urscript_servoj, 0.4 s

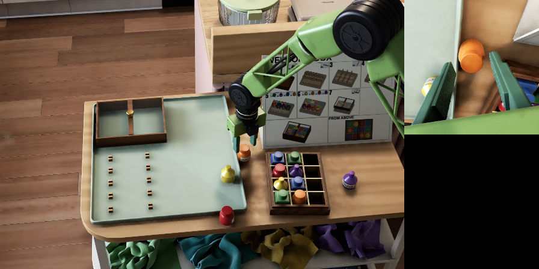R joints 5 40 106 0 34 23, 832 -73 53, 0 0 -100, -47 -88 0, 50. Torso joints 629. Base. Camera 253 1066 1436, 38 -58 -72, -84 -54 0
servoj([0.0936, 0.6969, 1.8459, -0.0045, 0.6006, 0.4017])
rq_move(132)
set_torso([0.629])
set_base([0.000, 0.000, 0.0000])

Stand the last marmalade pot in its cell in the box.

servoj([0.0932, 0.7117, 1.8535, -0.0048, 0.5769, 0.4026])
set_base([0.000, 0.000, 0.0002])
